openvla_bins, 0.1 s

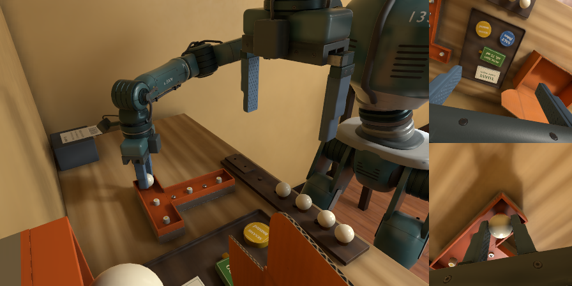R -165 85 691, 4 88 47, 6 -47 88, 31. L 89 -36 363, 4 88 47, 63 35 -69, 110. Base. Camera 452, -4 -88 -48

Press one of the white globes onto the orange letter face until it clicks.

128 125 127 128 128 128 3 128 128 128 128 128 128 255 128 128 128
